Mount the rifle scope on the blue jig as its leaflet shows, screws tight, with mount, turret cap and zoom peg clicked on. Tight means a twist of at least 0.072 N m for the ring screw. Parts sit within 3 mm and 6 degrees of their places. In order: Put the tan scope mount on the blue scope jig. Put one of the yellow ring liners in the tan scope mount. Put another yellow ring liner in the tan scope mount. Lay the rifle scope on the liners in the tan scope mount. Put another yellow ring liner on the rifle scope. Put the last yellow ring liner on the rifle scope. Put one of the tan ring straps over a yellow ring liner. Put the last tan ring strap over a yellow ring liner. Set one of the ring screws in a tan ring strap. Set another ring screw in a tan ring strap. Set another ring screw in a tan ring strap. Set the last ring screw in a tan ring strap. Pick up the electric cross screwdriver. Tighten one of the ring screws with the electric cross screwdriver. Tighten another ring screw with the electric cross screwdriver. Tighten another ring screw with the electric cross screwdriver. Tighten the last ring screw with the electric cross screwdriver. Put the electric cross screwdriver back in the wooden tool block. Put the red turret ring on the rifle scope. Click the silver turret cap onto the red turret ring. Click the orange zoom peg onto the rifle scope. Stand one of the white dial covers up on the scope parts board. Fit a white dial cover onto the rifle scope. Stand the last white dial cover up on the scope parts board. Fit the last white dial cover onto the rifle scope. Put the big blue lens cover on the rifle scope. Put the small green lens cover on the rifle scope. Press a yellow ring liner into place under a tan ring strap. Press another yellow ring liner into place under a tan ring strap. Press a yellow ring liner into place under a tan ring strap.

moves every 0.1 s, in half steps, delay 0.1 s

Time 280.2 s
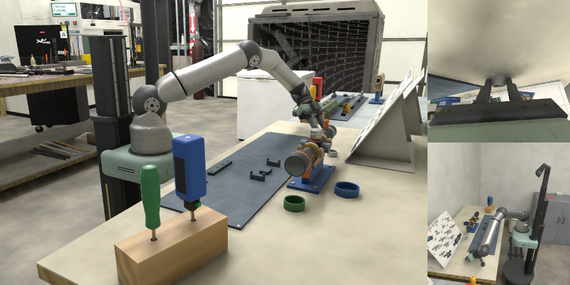C517 R611596582535570438587500549033e532517561

hold
hold
R500484500
R500468500
R496468498505504494500
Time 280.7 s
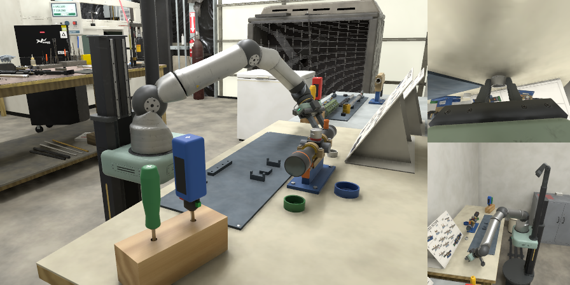C517 R611593582535570438587500549033e531516561

R493482493509512487500
R485484487516524475500
R478486482525536464500
R474486478532544455500
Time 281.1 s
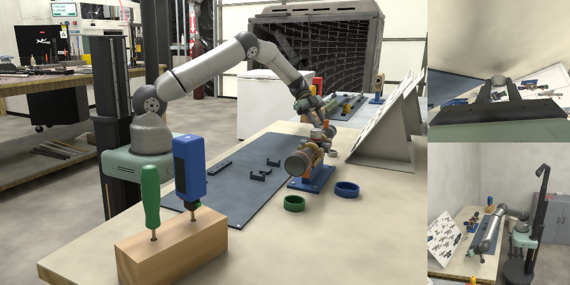C517 R609589580537571440591483537033e529510558

R472490475536548453500
R472492473539550451500e477450470
R470494473541550451500
R470498475540550453500
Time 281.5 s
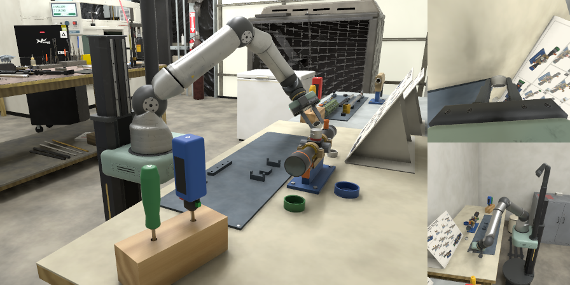C517 R603587574543572445583445494033e524498552

R470498475542550456500
R472500473544550456500
R470500473544552456500
R470500475544552458500
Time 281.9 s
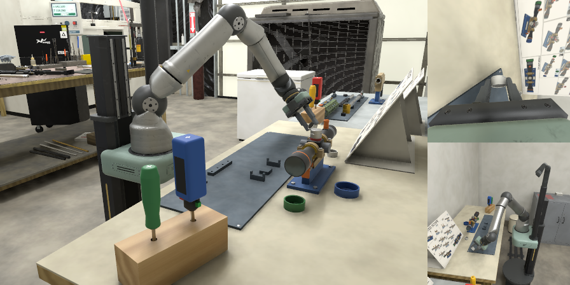C517 R596586569549572451549431447033e517489549

R470500475546550460500
R470502475548550460500
R470504475548550460500e473474486
R470504475550552462500
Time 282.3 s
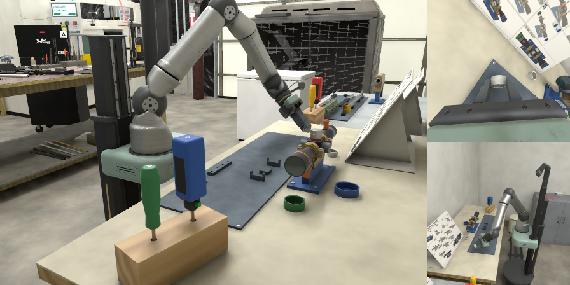C517 R590587563554572457502447415033e510481546

R472504473550550462500
R474506476547546466500
R476510478543540472500
R483512484530530481500
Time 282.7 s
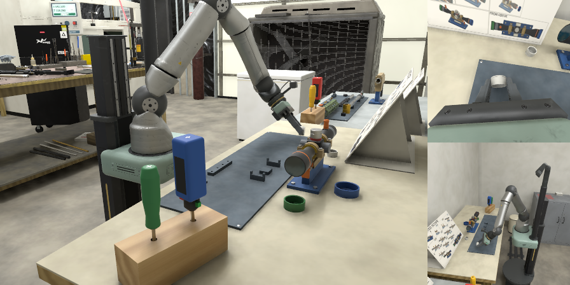C517 R583588558559571463460486409033e505476544

R491512491517518488500
R496506498509508495500
R498502500
R500500500
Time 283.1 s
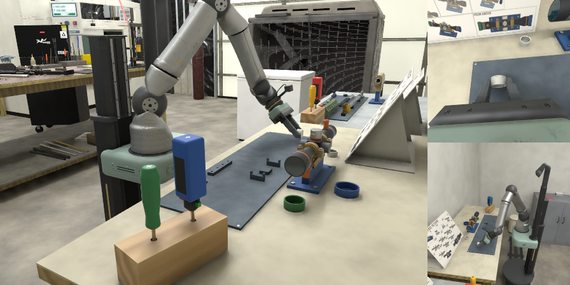C517 R581590556561571464449500414033e504476543

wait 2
R500502500
R500506500
R500512500
R500514500
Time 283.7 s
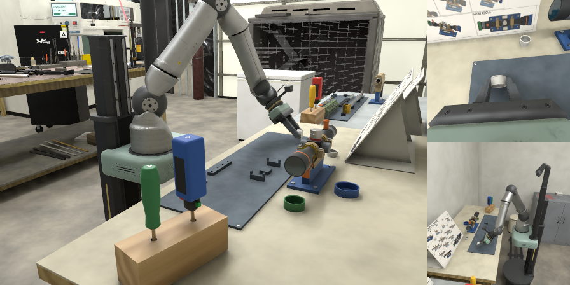C517 R581590556561571464449500414033e504476543

R500512500
R500508500
hold
hold
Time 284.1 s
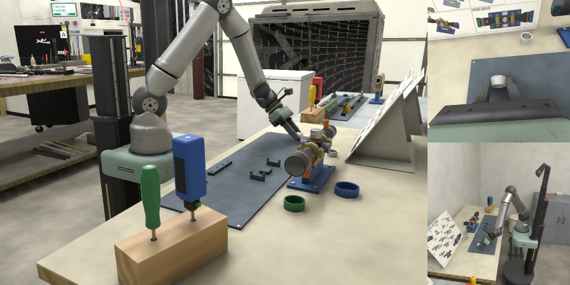C517 R581593556561571464450500414033e506477544

R500500500500500498511
hold
R500500500500500500500
hold
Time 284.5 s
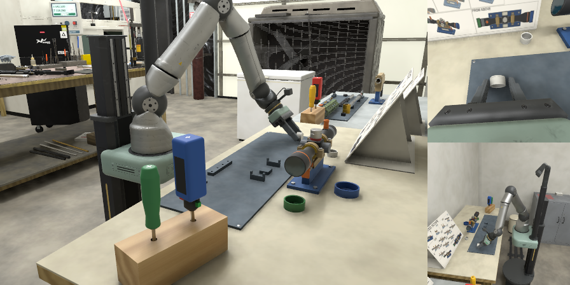C517 R581593556561571464450500414044e506477544

R500500500502500502500
R498498500507500511500
R498496500512500523500
R498496500521500538500
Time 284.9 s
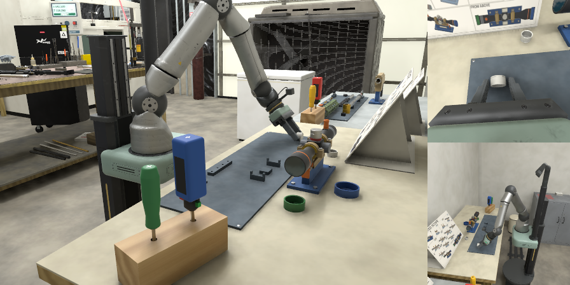C517 R581593556557575467449500414044e505477543

R498496502528500549500e511502423
R500494500533500557500
R502496500537500562500
R502498502533500553500
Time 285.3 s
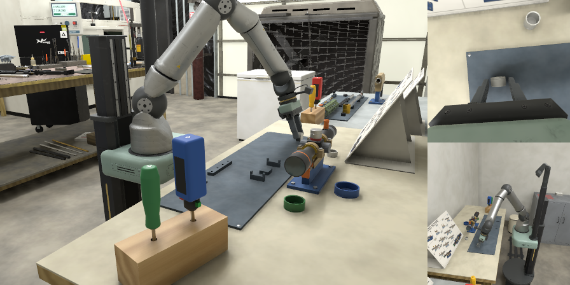C517 R581592556524596485449499414044e507477528

R500500502525500538500
R500502500514500521500
hold
R500500500
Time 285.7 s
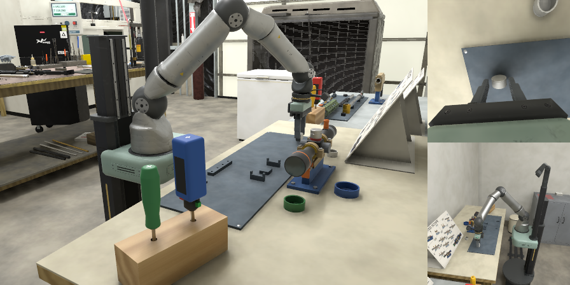C517 R581592556500600500449501414044e515486515

hold
hold
R498502500
R498506500
R500508498
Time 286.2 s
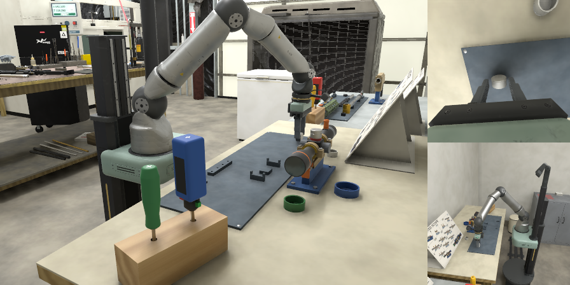C517 R581592556500600500449501414044e516486514

R500508498
hold
hold
R502500500500500500460
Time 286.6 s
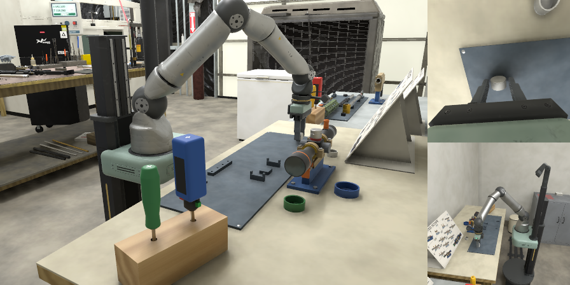C517 R581593556500600500449500414044e516487514

R502500500500500500460
R500500500500500500490
R498500500500500500490
R500500500500500500490
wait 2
R500492500
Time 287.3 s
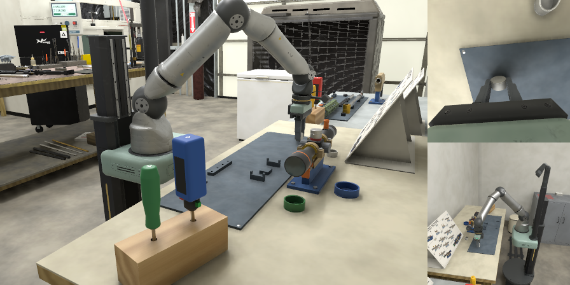C517 R581593556500600500449500414033e516487514

R500482500
R500470500e490492495
R498466498e489490493
R499468490
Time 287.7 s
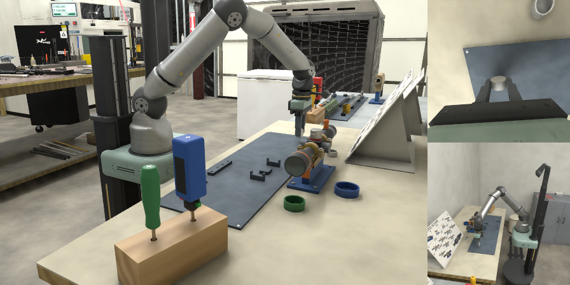C517 R581588556500600500449500414033e515485514

R500470476
R502458452
R503444428
R502436408
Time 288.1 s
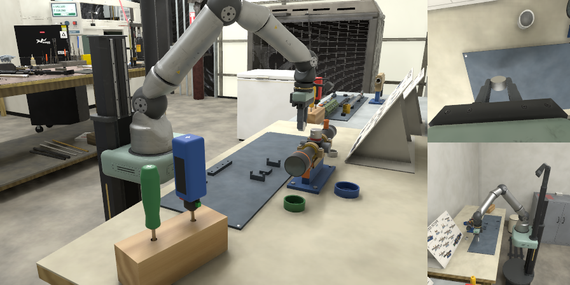C517 R581580548500600500449500414033e510482511

R503436398
R503434396
R503432398e465486465
R503434398e469492465
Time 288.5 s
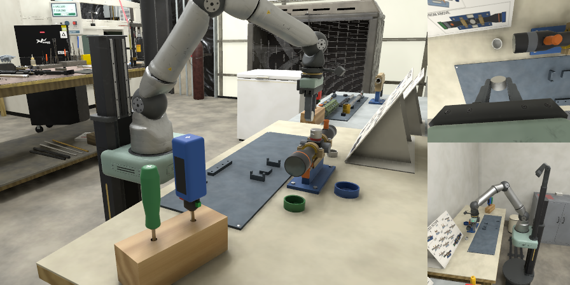C517 R582565526500600501449501414033e500476504

R504438394
R504448392
R504462388
R503484384
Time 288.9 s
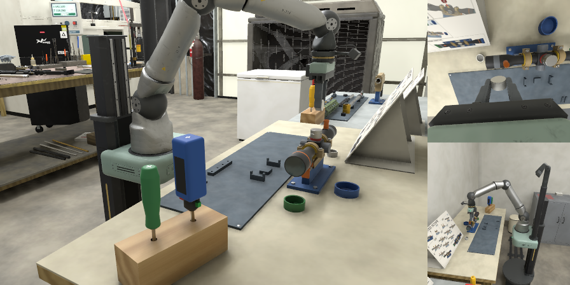C517 R582552502500600501449501414033e494475497

R503502382
R505518382e507528450
R504532390e509534449
R502546414
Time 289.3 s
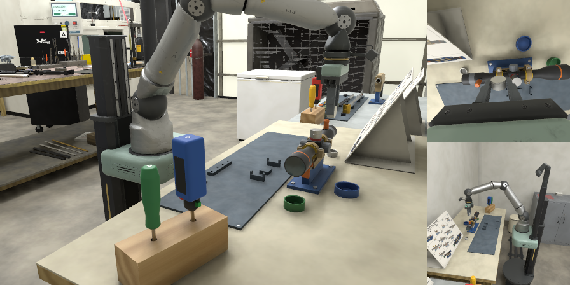C517 R583554477500600501449501414033e494479488

R501554442
R501556468
R501554488
R500552498
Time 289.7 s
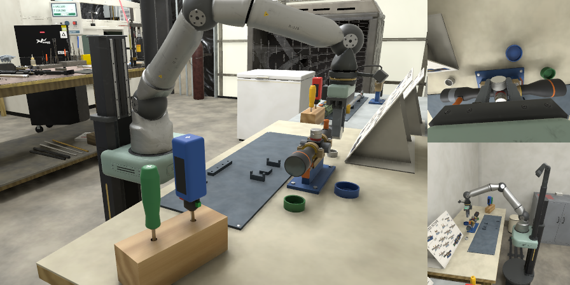C517 R583564466500600501449501414033e496485480

R500546500
R500534500
R502522502
R500510500
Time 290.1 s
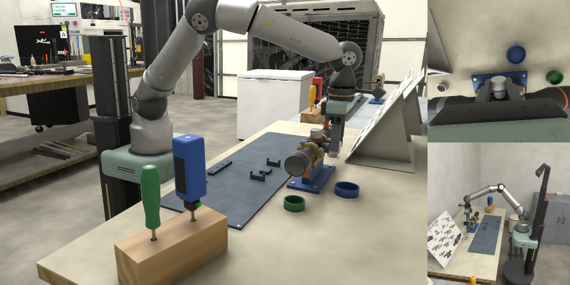C517 R583574465500600500449500414033e498488479

hold
hold
hold
R498502502
R494502503
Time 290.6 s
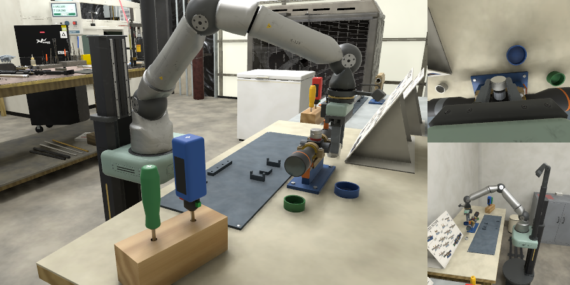C517 R583575465500600500449500414033e498488479

R491500505
R491500505
R487500509
R481500510
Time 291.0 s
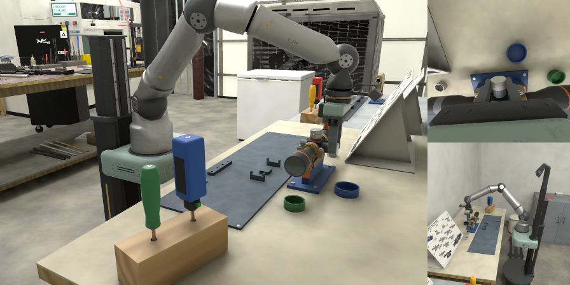C517 R581575466500600500449500414033e497487479

R481500510e486490499
R489500507e490496497
hold
R498500502
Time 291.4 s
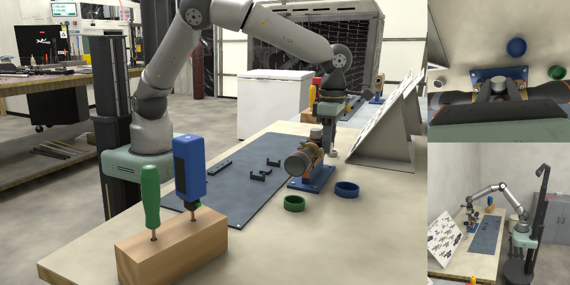C517 R578575468500600500449500414033e494485479

hold
hold
R500500500500500500510
R500500500500500500507
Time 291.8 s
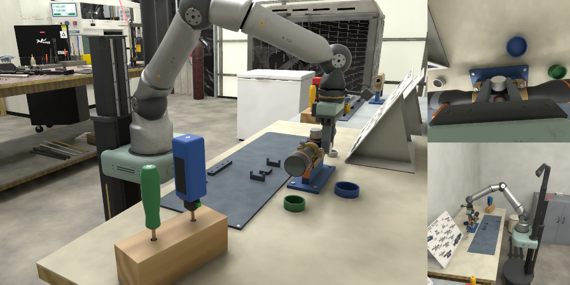C517 R578575468500600500449500414033e494485479

hold
hold
R500498500
R500486500
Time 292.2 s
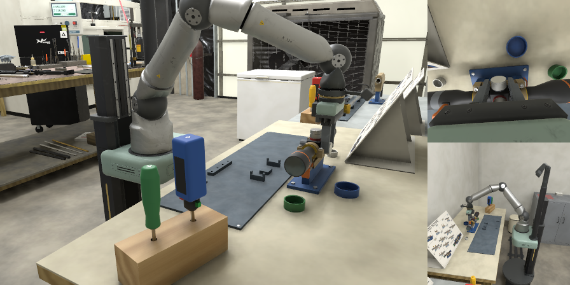C517 R578575468500600500449500414040e494485479

R500472500
R500456500
R502446500
R502448500
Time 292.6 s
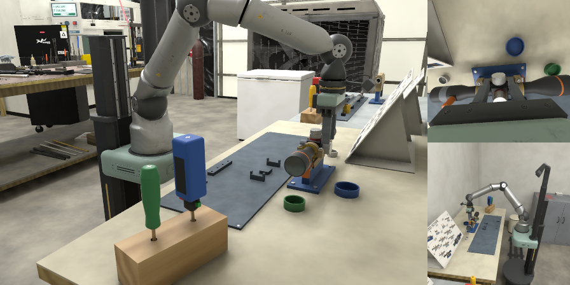C517 R578568468500600500449500414040e493483481

R501456506498502498500
R510452525491504491500
R518448550485506485500
R531460579476510476500e480456564
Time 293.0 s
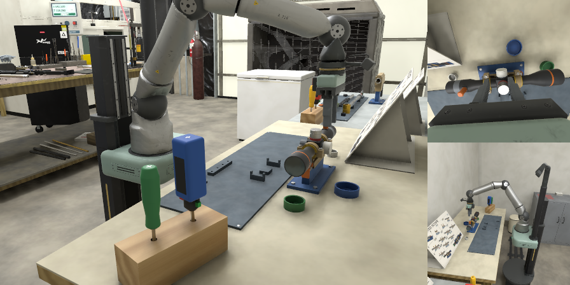C517 R580557472505600496447499415040e490479485

R539480600471514467504
R542492612469516463500
R542498614467516461500
R542510614470514459500
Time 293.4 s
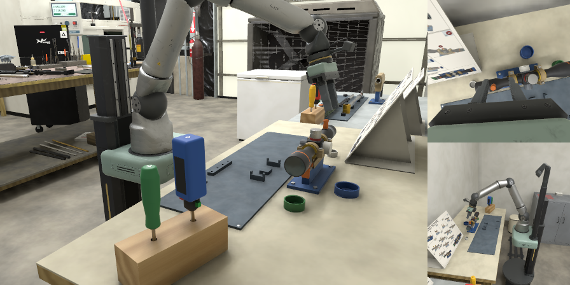C517 R588553494527592473438495422044e487469502

R540522610474514459500
R534536591477510466500e541512554
R526546571482508472500
R514554539490506483500
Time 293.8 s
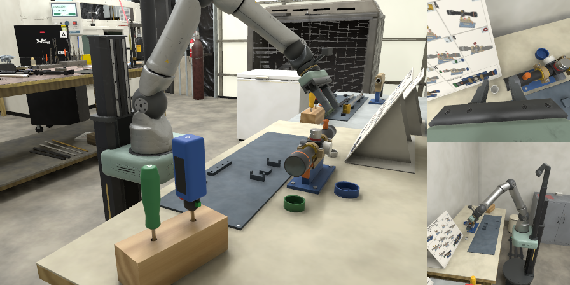C517 R596559516546575453430498428044e493469519

R506556519
R504556504500500498500
R502554500500500498500
R500554502
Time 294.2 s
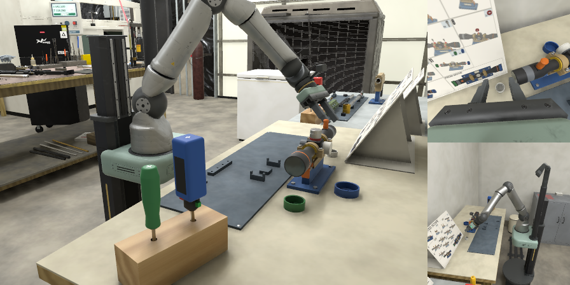C517 R598571520550571450429500430044e501473522

R498550500
R498536498
R500524500
hold
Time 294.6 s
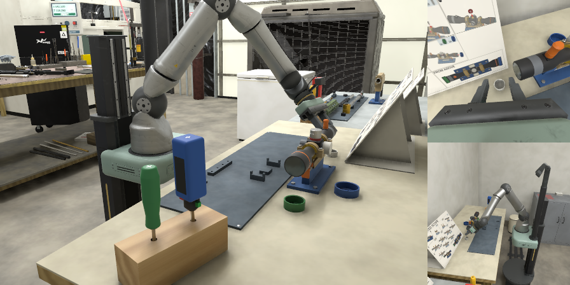C517 R598580520550571450429500430044e507477523

R500504500
hold
hold
R498512502
R496526504
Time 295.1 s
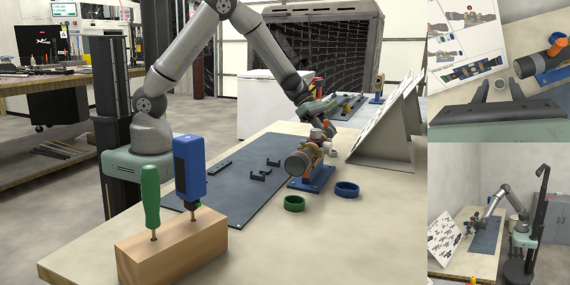C517 R598581520550571450429500430044e508478523

R500544502
R502552498
R509550493e533530491
R513538487
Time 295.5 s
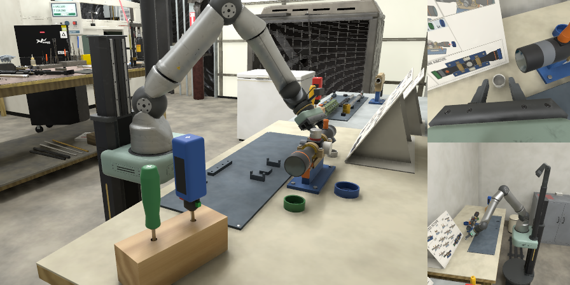C517 R598590520550571450429500430044e513482523

R511524487
R507512493
R504504496
hold
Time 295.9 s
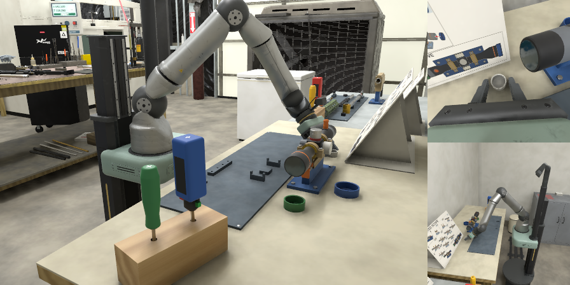C517 R600595518550571450429500430044e517486522

hold
hold
R500500500500500500460
R500500500500500500460
R500500500500500500466
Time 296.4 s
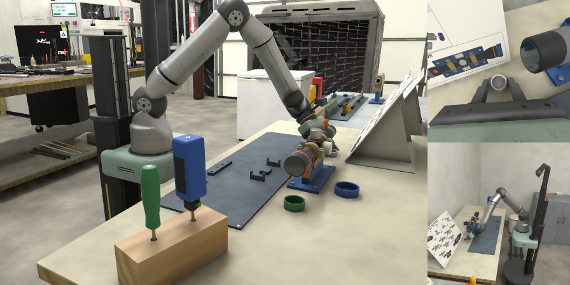C517 R600596518550571450429500430033e517486521

hold
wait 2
R500484500
R500466500
R498458500
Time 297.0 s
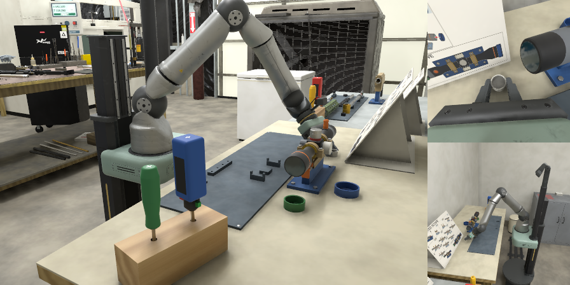C517 R600594518550571450429500430033e516485521

R500452500
R500426500
R500402502500500502500
R495402506505500509500
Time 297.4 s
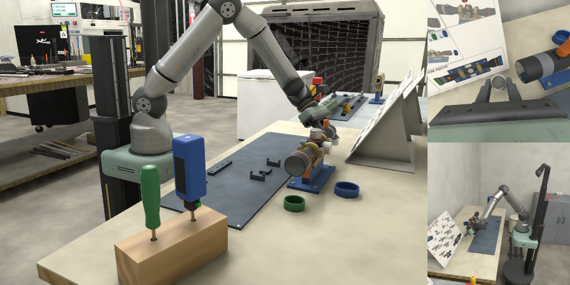C517 R600582518550571450429500430033e509479521

R491422513512498519500
R481466528523496536500
R472510546531496551500e520520458
R467540555541494560500e547544444
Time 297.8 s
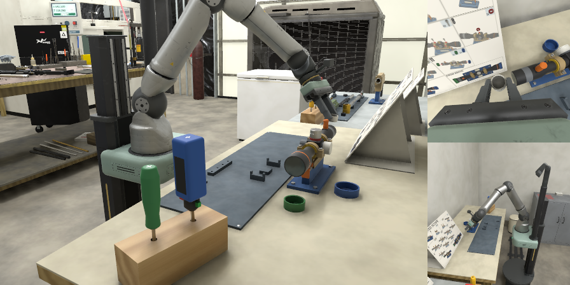C517 R597566521539582458430496428033e501473519

R463550559546492564500e561562443
R462552563548490565500e571576446
R460552563548490565500e577590453
R460548561550492565500e576604459
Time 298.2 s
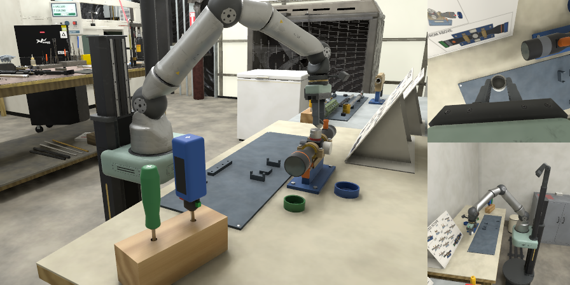C517 R590575534498599489438490422033e513485507

R460546561552492563500
R463544555549492557500
R467540549544494550500
R479532534531496537500
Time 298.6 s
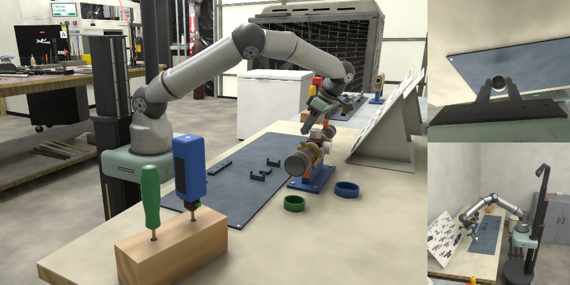C517 R582585547454586524447496415033e528508500

R488524519518498522500
R493512509
R498506502502500502500
hold
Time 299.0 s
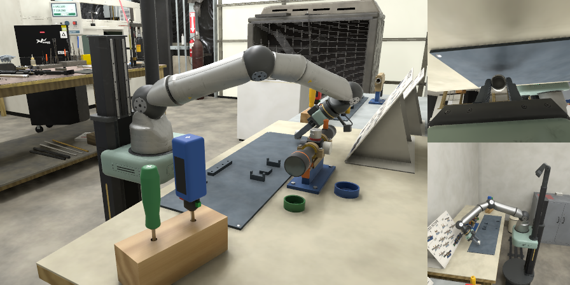C517 R578590552439571536449500414033e534520500

hold
R500502500
R498506500
R498512500
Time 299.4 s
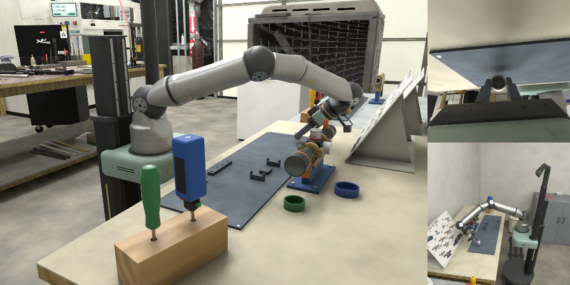C517 R578590552439571536449500414033e534521500

R500514500500500502500
R500512500
R500508500
R498504500
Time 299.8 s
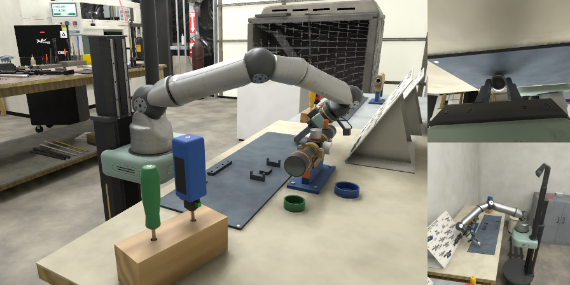C517 R578592552438570536449500414033e535522500

hold
hold
R500502500500500500511
hold
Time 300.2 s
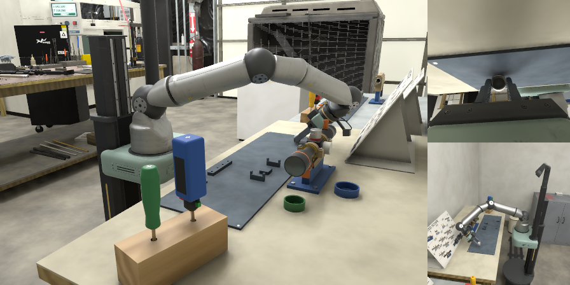C517 R578593552439570536449500414037e535522500

hold
hold
R500498500497500494500
R502496498491500483500e487472491
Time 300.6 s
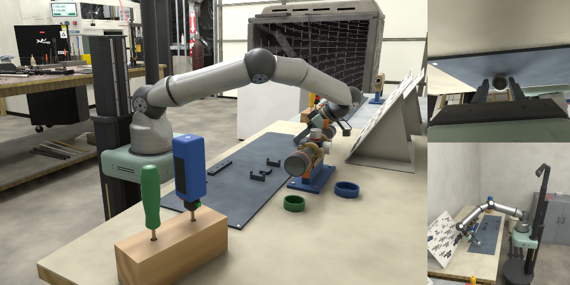C517 R578593552439571536449500414044e535522500

R502494498483500468500
R504494498470500451500
R502492500463500438500
R500494500464500434500
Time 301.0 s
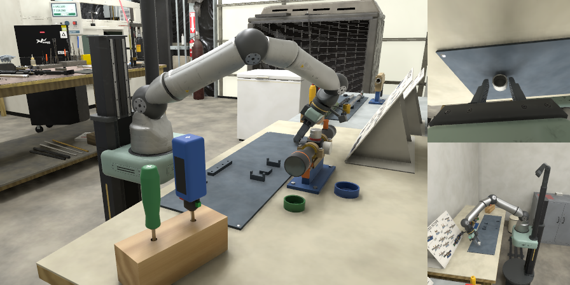C517 R579592552462590522449499414044e528509500

R500498498469500445500
R500498502478500460500e457438534
R500500502486500477500
R500500500495500489500
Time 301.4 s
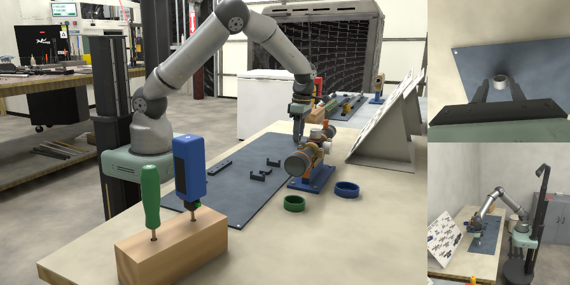C517 R579592552498600501449500414044e516488508

hold
hold
hold
R498502498
R498506496500500502500
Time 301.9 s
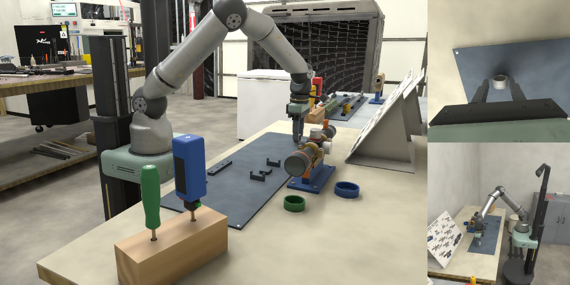C517 R579592552500600500449500414044e514486509

R498508496
R498508498
hold
hold
